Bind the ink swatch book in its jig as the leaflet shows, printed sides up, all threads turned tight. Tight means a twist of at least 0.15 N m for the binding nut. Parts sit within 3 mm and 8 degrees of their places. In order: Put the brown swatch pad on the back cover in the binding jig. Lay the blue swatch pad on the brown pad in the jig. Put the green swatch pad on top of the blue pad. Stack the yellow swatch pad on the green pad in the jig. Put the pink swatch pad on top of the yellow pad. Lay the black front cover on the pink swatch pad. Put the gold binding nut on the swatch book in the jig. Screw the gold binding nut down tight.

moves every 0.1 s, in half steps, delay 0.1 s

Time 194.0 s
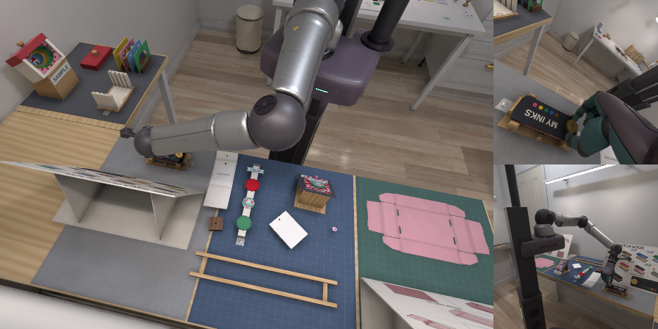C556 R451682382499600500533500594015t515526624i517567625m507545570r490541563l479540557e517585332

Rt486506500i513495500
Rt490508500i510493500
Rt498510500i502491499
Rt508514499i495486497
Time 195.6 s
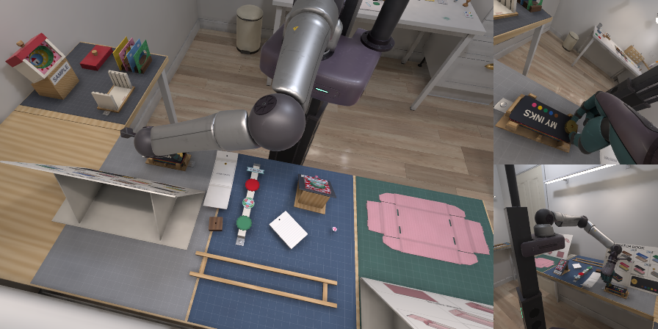C556 R452683382500600500533500594006t510532624i516561625m507545570r490541563l479540557e517585332

Rt504494500i500507500
R497500503t499496500i504504500
Rt492500500i509500500
Rt487504500i512496500
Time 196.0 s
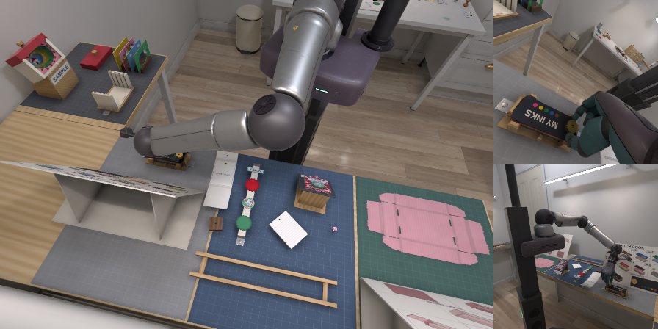C556 R451682382499600500533500594015t512526624i520567625m507545570r490541563l479540557e517585332

Rt487507500i511493500
Rt495509500i505492499
Rt505513499i498488497
Rt512516498i492483495
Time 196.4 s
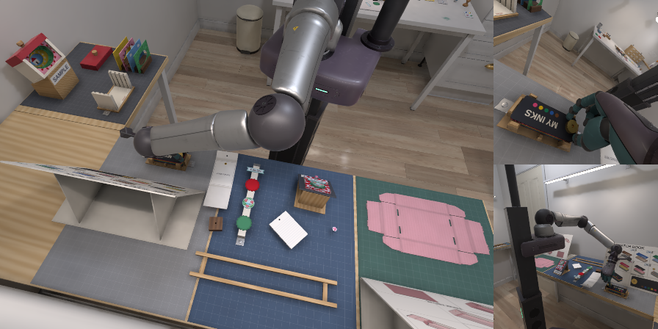C556 R451682382499600500533500594002t502535624i529559625m507545570r490541563l479540557e517585332

Rt515511499
Rt514511498
Rt514511498i495487495
hold
Rt513513496i494486494
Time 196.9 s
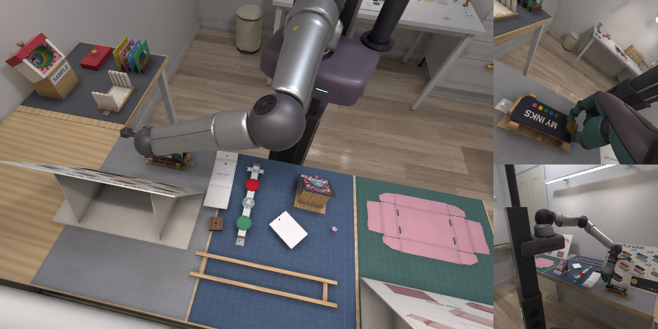C556 R451682382499600500533500594003t506534625i526559626m507545570r490541563l479540557e517585332

hold
Rt513514496
Rt513515496i496486494
Rt513515495
Rt502499500i499501500
Rt500497500i501503500
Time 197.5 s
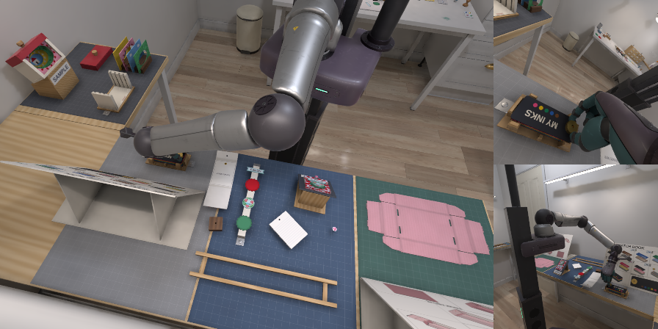C556 R451682382499600500533500594005t507532624i522561626m507545570r490541563l479540557e517585332

Rt499495500i502505500
Ri503503500
Rt496499500i504501500
Rt495503500i506498500
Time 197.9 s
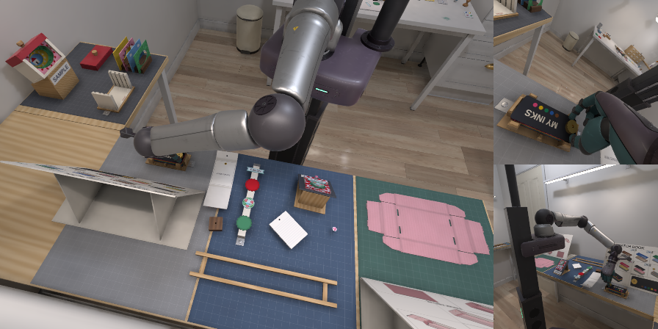C556 R451682382499600500533500594012t506528624i525565626m507545570r490541563l479540557e517585332

Rt494505500i506496500
Rt497506499i503495499
Rt503509499i497491498
Rt510514498i492485495
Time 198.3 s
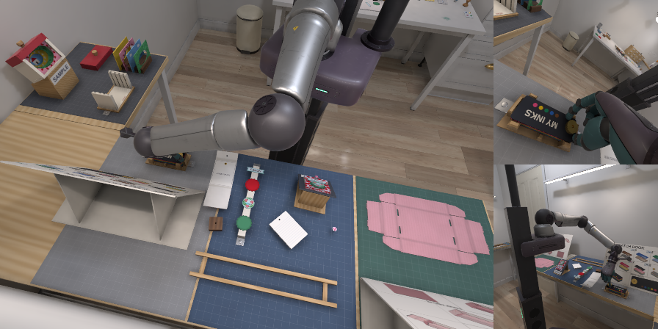C556 R451682382499600500533500594003t501534624i530559625m507545570r490541563l479540557e517585332

Rt513516497i491483494
Rt515511499i494487496
hold
Ri497488496
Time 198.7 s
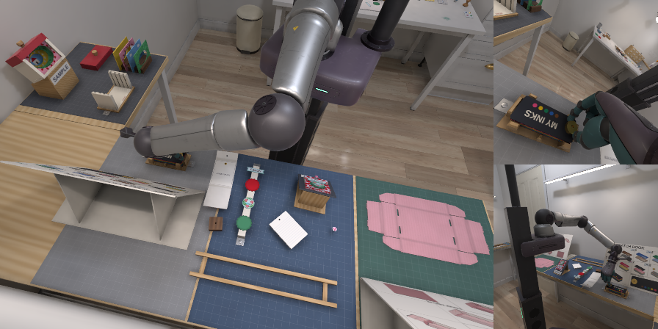C556 R452682382500600500533500594001t504536624i526558626m507545570r490541563l479540557e517585332

Rt514511498i496487495
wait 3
Ri495487494
hold
Rt509512497
Rt503504499i500495498
Rt497496500i503503500
Rt499494500i503504500
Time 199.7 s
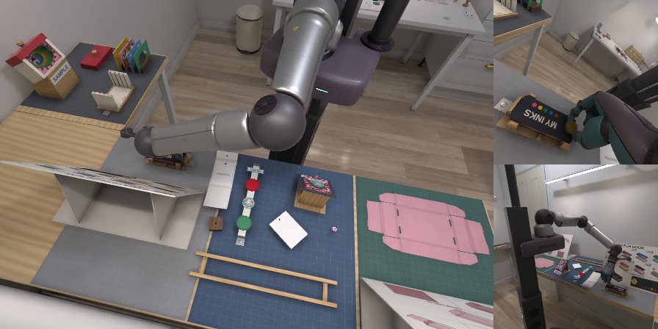C556 R452682382500600500533500594001t503536624i526559625m507545570r490541563l479540557e517585332

Rt503493500i498506500
Rt508493500i492506500
Rt512494500i488505500
Rt499500500i501500500
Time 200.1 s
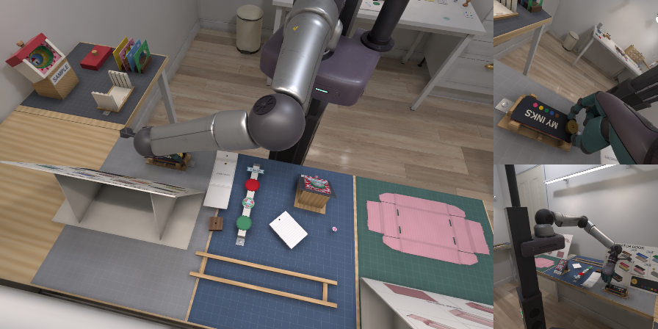C556 R451682382499600500533500594012t507528624i523566625m507545570r490541563l479540557e517585332

Rt500501500i499500500m500500501r500500501
Rt504499500i496501500m499499504r500500502l500500502
hold
Rt505496500i496503500r500500502
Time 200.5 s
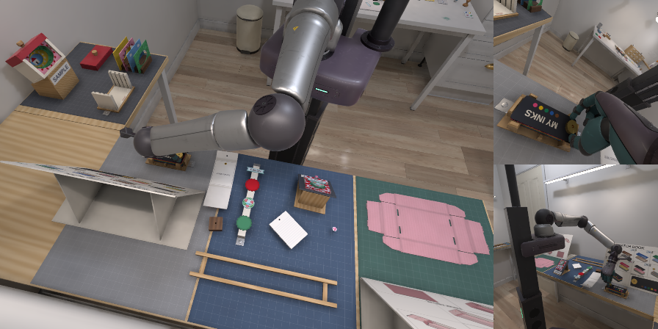C556 R451682382499600500533500594013t512527624i518567625m506544573r490541564l479540558e517585332

R499500503i499502500l500499501
R496500501499500498500i499502500r500499501
hold
Rl500500501
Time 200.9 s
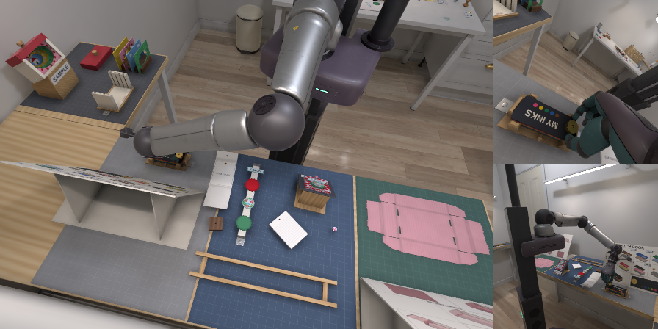C556 R451683382500600500533500594017t514524624i516569625m506544574r490541566l478539559e517585332

hold
hold
Rt501504500i500495500
hold
Ri500495500
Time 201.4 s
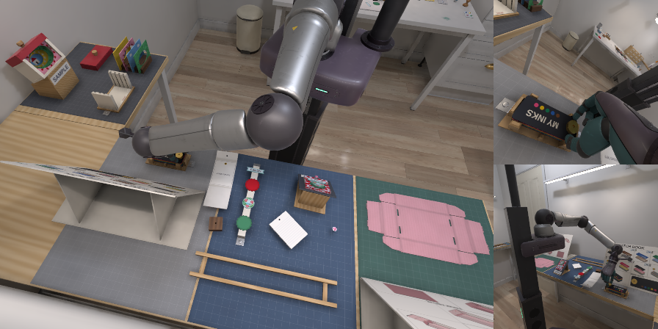C556 R451683382500600500533500594017t515524624i515569626m506544574r490540566l478539560e516585332

Rt500503501i500495500
Ri500495500
Rt500504500i500499499
Rt500505498i500494498l501500499
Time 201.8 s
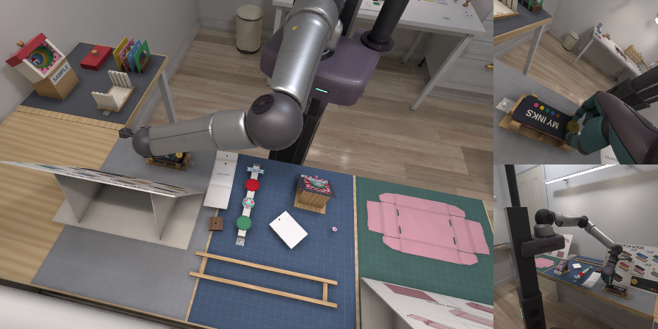C556 R451683382500600500533500594011t515528625i515564626m506544574r490540566l478539560e516585332

Rt501512496i502487496m500500497r500501498l501500498
Rt501518494i503479493r500500497l501500497
Rt501519494m500500497
R501498502500502500500m500500497r500500497l501500497e500504500
R501498502500514500500m500500497r500500497e495510504
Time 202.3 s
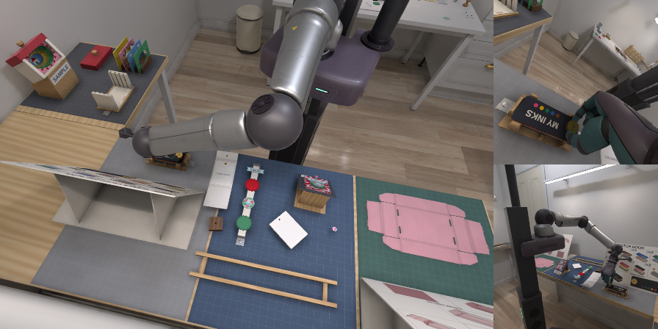C556 R451683382500600500533500594008t516530624i515562625m506544571r490540563l479539557e516585332

R501498502500526500500m500500497l500500498
R499498503500536500500m500500497r500500497l500500498
R499500503500542500500
R499500503500542500500m500500497r500501497l500501498
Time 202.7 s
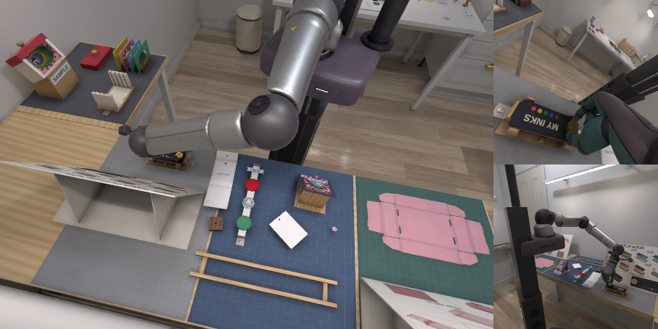C556 R451683382500600500546499589008t514530624i515562625m506544568r490540560l479539554e512586334

R499498503500538500500
Rt505519494m500500497l500501498
hold
R500498500498504501500t508519494m500501498r499501499l500501499
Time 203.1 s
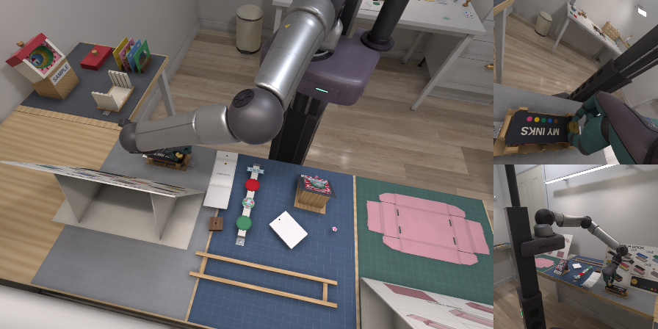C556 R451683382501600501562499578007t511531624i515562625m506544564r490541558l479541552e507585336

hold
hold
R501500502500516500500r500501499l500501499
R501500502500528500500
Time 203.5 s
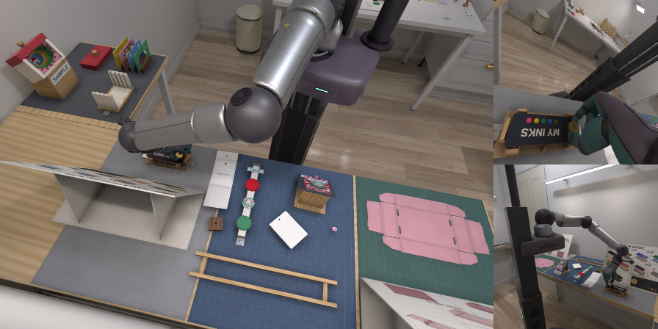C556 R451683382500600500563500577008t512531624i515562625m506545563r490541557l478541552e507585336

R501500502500528500500
hold
Rt509519494r500501500
hold
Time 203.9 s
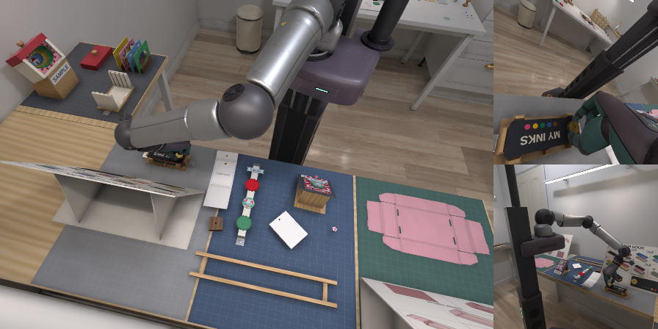C556 R451683382500600500573499569008t511531624i515562625m506545563r490542556l478542551e504585338

hold
R501498502500516500500
R501498502500530500500
R501498502500530500500
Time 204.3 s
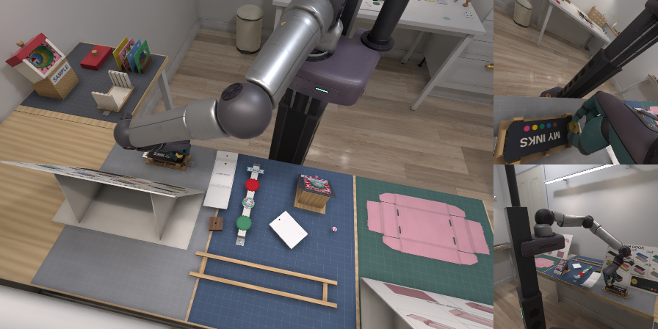C556 R451683382500600501577499564008t512530624i515562625m506545563r490543556l478542551e502585338

hold
Rt511519494i503482494
hold
hold
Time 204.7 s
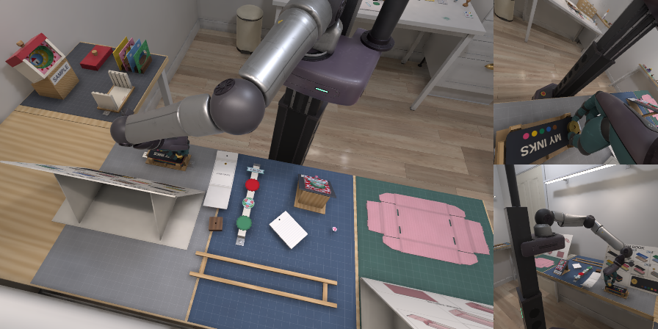C556 R451683382500600501582499557010t511529624i516563626m506545563r490543556l478542551e500584340

Rt508515496i501487496
Rt503505499i500495499
Rt500499500i500501500
Rt500497500i500503500
R501500502t501495500i500505500
Rt502494500i499506499m500498503r500499502l500498503
Rt503496500m500498507r500498506l500499504
Ri499503500m500499509r500499504l500499504
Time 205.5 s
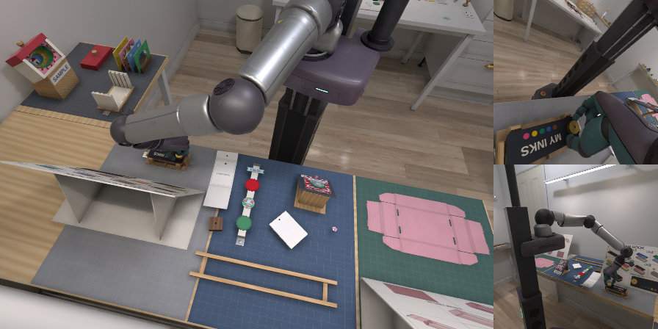C556 R451683382500600500582499557018t513524624i515569625m506543566r490542558l478541553e500584340

Rr500499503l500499502
Rm500501504r500500502l501498504
Ri500499500m500500502l501499504
Rt501500501m500500502r500500502l501499503
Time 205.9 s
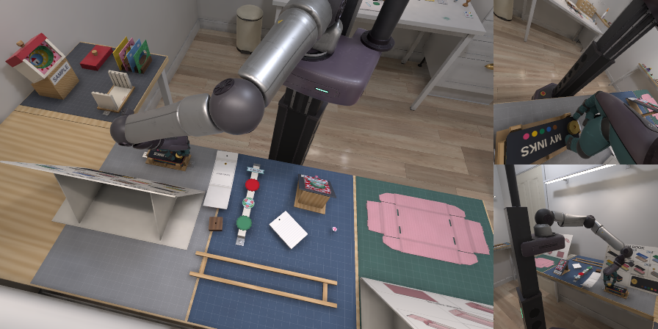C556 R451683382500600500582499557019t514523624i515571625m506543573r490541562l478539557e500584340

Rr500500502l500500502
Rr500500502
Rr500500502l500500501
R501492502t500491500i500509500
R501482502r500499501e505494496
R503464501499500503500r500499501e511482490
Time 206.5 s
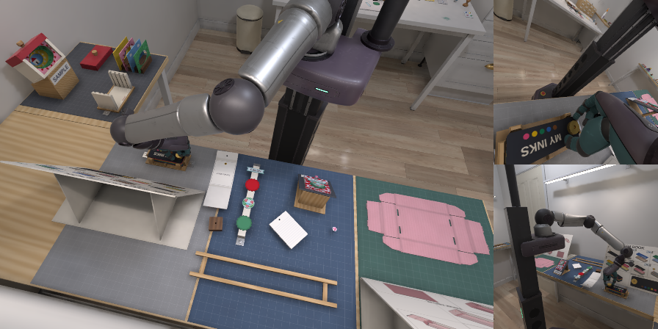C556 R451682382500600500582499557024t515520625i515574626m506543574r490541565l478539560e500584339

R507450502e518470486
R514432506495500512500e533450477
R524418509492500521500e554432466
R536414514489500531500
